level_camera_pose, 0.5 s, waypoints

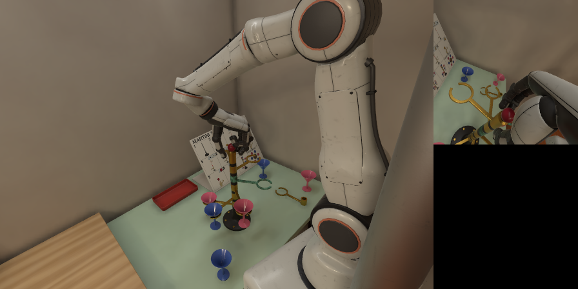R 16 433 732, -1 100 2, 92 0 39, 42, tips 21 35 176, 34 98 178, 9 98 178, -14 57 94, -30 56 84. Base. Camera 790, -4 48 88, 100 9 0
R504608433499600502592500539042t500500500i500500500m500500500r500500500l500500500 B500500500

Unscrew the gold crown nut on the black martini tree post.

R504609433500600500585500447042m500501500
